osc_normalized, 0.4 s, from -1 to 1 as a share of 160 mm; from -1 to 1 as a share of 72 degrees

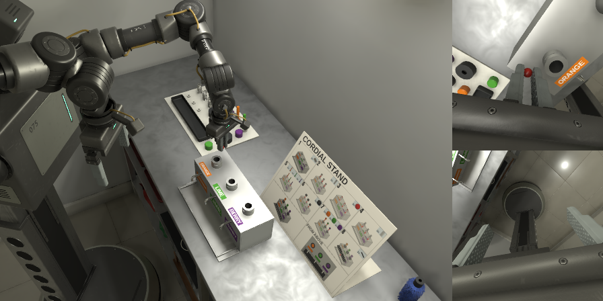R 381 -140 511, 0 0 -100, 0 -100 0, 110. L 530 280 172, 0 0 -100, -46 -89 0, 12. Base. Camera 752 -681 1171, -15 68 -72, 98 21 0

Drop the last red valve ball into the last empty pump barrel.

[0.000, 0.000, 0.000, 0.000, 0.000, 0.000, -1.00, 0.004, -0.217, 0.024, 0.004, 0.000, -0.037, 1.00, 0.000, 0.000, 0.000]
